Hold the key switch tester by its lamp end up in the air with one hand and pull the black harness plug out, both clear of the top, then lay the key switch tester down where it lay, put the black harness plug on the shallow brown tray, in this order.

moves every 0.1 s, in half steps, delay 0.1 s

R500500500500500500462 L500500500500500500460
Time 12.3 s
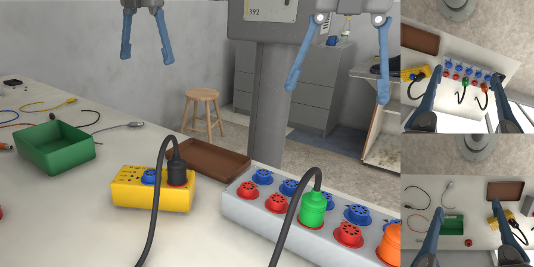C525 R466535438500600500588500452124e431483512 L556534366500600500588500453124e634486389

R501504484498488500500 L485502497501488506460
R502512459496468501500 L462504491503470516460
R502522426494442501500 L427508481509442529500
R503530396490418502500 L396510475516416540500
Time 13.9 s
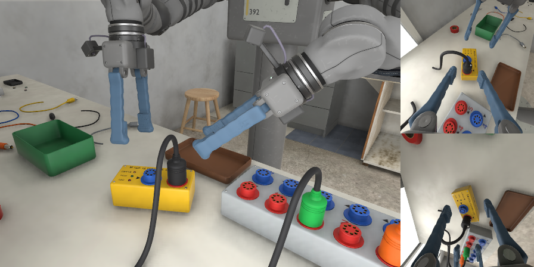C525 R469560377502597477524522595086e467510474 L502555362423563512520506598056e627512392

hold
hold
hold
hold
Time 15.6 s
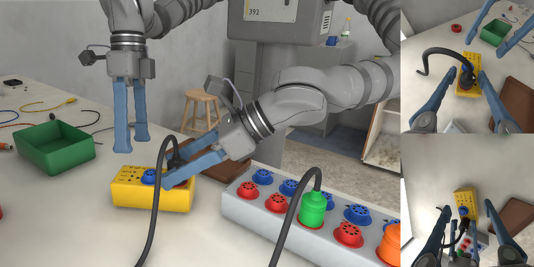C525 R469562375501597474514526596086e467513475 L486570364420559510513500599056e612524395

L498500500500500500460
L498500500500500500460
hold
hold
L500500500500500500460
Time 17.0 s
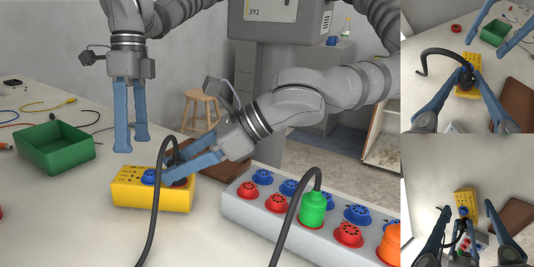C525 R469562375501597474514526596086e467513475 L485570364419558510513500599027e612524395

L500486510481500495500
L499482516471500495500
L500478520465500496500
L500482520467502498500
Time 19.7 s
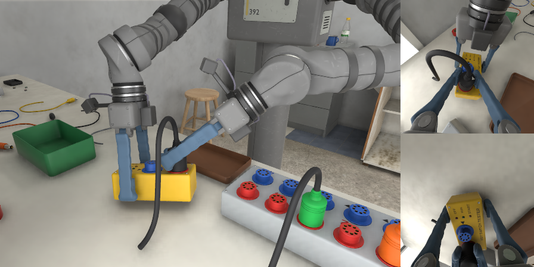C525 R470584370506597475515524596086e479514468 L485567369421561494513526596027e617520394

R498502500500500500460
R500500500500500500460
hold
R500500500500500500460
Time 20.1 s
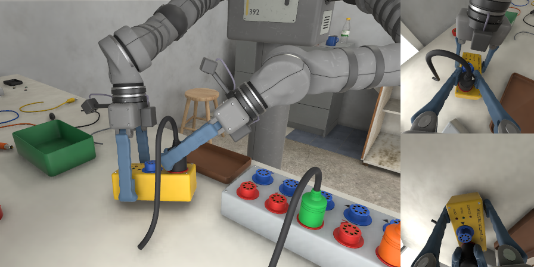C525 R470584369505597475515524596075e480514468 L485567369421561494513526596027e617520394

R500500500500500500460
R500500500500500500490
R500500500500500500490
R500500500500500500490
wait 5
R500488500500500498500 L500488500500500498521
R500474500499500496500 L498474500499500496500
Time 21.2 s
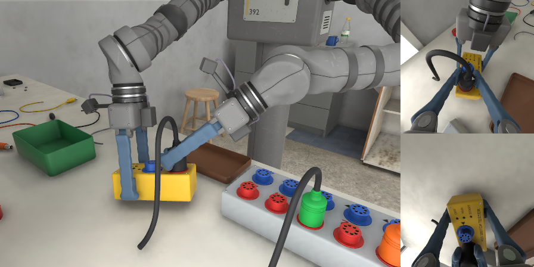C525 R470584369506597475515524596069e480514468 L485567369421561495513526596027e617520394

R502458502499500492500 L498454502499502496500
R507446503500500488500 L499440504500504498500
R513440506499500484500 L500432508503506507500
R518438509498500480500 L502436512507510515500
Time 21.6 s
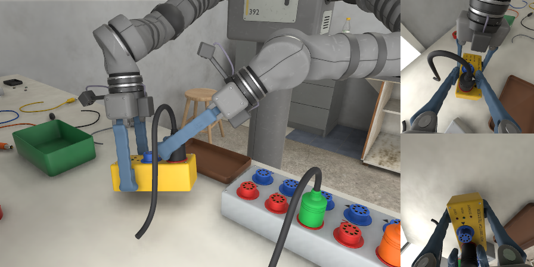C525 R471577370510596474517524596069e477513469 L485558369421562496515526595048e617515392

R519442513498500478500 L503442516508514523500
R519450515498500478500 L503452516509516527500
R519462513499500482500 L505466513510516531500
R514472512499500486500 L505480507510514533500
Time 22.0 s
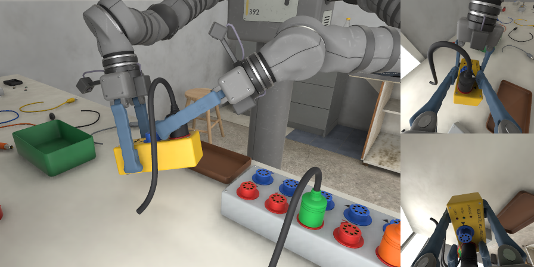C525 R473569372519594473519523595069e473513471 L485550371415553504519523595048e620516392

L503490504509510525500
R505490503499500494500 L502496500505504517500
L500500500
L500502500500500502460
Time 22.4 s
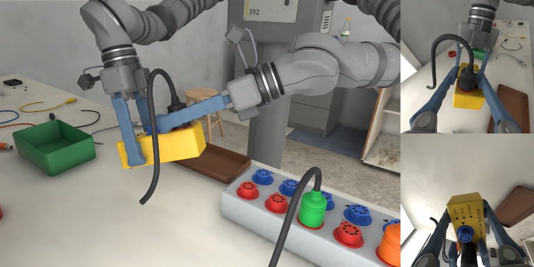C525 R475567373523593473520523595069e471514473 L485548372409540510520522595048e623523395

L500502500500500500460
L500502500500500500460
L500502500498500500460
L500502500498500500475
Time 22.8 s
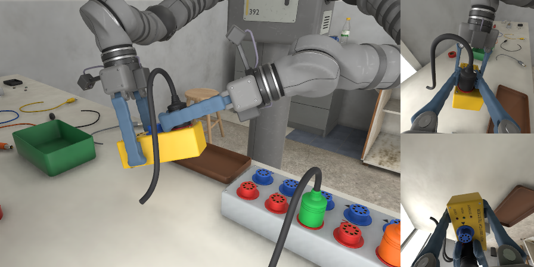C525 R475567373524593473521523595069e471514473 L485548372409540511520521595025e623523396

hold
hold
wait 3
L500502500497498486500
L500502500495494472500
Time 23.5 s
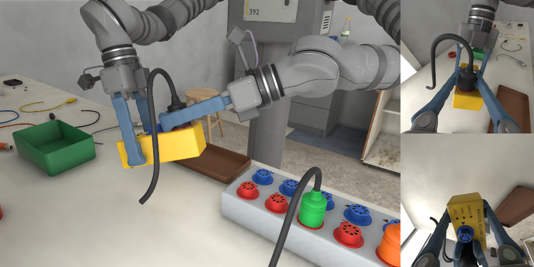C525 R475567373524593472520523595069e471514473 L485548372409541510521522595024e623523395

L498502500493492461500
L500504500489490453500
L502504498488488449500
L498500502488490449500e442408472
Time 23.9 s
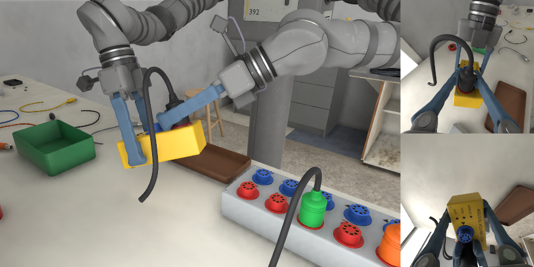C525 R475567373526592472520523595069e471514473 L485548372418556505521522595025e620515392

L486496521492496459500e436374473
L486494523494498469500e439332477
L501488506496496476500e453306487
R506496497 L513476495498496490500e479342498
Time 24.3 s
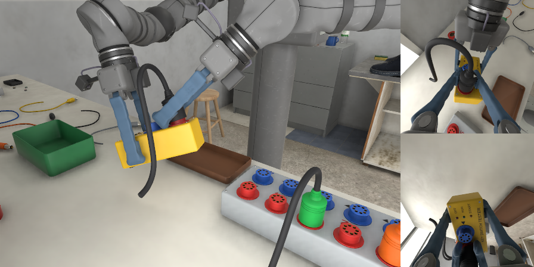C525 R474567373526592471520524595069e470515474 L483548374431572498522523595024e612497388

L515464495503498504500e506404501
L511450502504500511500
L504440509505502515500
L502446510
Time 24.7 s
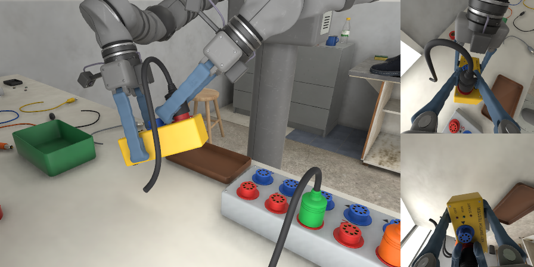C525 R475566373524593472520523595069e471514473 L485543373429571498520522595024e612478387

L501468506501502508500
hold
hold
hold
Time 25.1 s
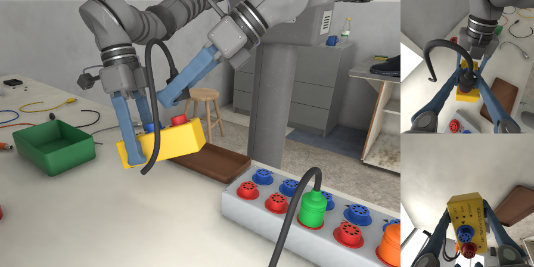C525 R475567373524593472520523595069e471514473 L485539374427569499520522595024e614477387

hold
hold
hold
hold
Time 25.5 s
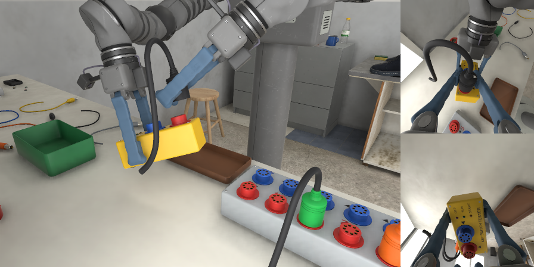C525 R475567373524593472520523595069e471514473 L485539374427568499520522595024e614477387

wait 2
R493510495501498508500 L510500500498506498500
R486524490501498518500 L520500498493510497500
R479538484504496530500 L531500494487516494500
R474546480503496538500 L539500493482520491500
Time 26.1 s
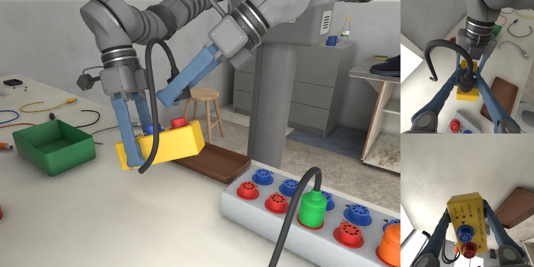C525 R474569372519594473518523596069e473513471 L487539374428569500523524594024e615478387

R474554480503496540500 L545500491482524489500
R474560482503496538500 L545500491482524489500
R482558489501496528500 L537500493484520491500
R489554494502498520513 L529500494488514492500
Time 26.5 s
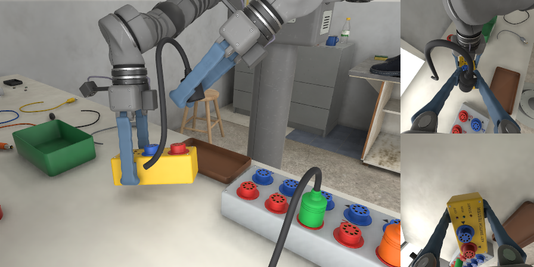C525 R470578369500597476511524596069e481512467 L494539373432573502536532588024e620478387

R495538497 L518500497493510495500
hold
R500506498 L504500499
hold
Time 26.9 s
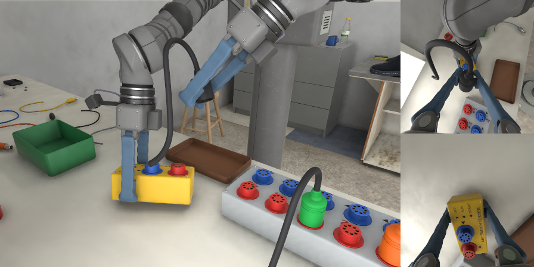C525 R469584368494597477509524597071e484512466 L497539372434575502542534584024e621478387

hold
hold
hold
R500502500500500500513
R500500498
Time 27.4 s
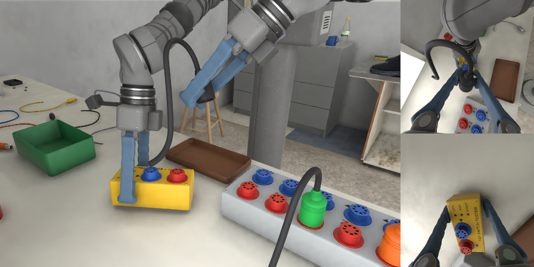C525 R469584368494597477509524597082e484512466 L497539372434575503542534584024e621478387

R499500492
R500492490
R502466498
R504436511 L500500502498500500500
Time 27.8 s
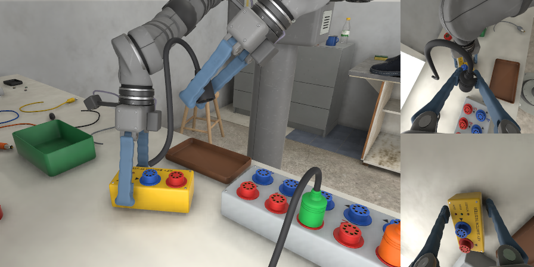C525 R469583367494597477509524597095e486509464 L497539372434575503542534584024e621478387

R497408529e416520542 L503502506491508498500
R488396545e407514548 L505506513484516493500
R467406563 L508510519477526488500
R446422579 L509514525475530484500
